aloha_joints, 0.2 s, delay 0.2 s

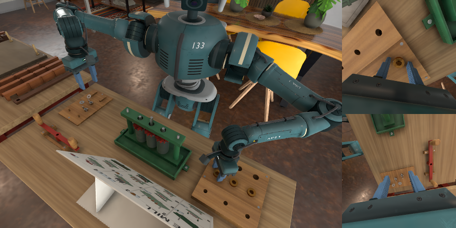R joints 132 79 -112 131 -72 99 -29, 307 -308 1026, 0 0 -100, 99 -16 0, 51. L joints 69 67 -84 124 75 -83 -2, 359 263 836, 1 0 -100, -86 -51 -1, 44. Torso joints 358. Base. Camera 740 201 1475, -66 -24 -72, -38 92 5
[1.199, 1.162, -1.467, 2.167, 1.306, -1.448, -0.026, 0.40, 2.300, 1.383, -1.950, 2.295, -1.250, 1.736, -0.500, 0.46, 0.358, 0.000, 0.000, 0.000]

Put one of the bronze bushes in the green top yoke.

[1.194, 1.158, -1.469, 2.161, 1.304, -1.447, -0.027, 0.03, 2.300, 1.383, -1.951, 2.295, -1.250, 1.735, -0.500, 0.46, 0.358, 0.000, 0.000, 0.000]
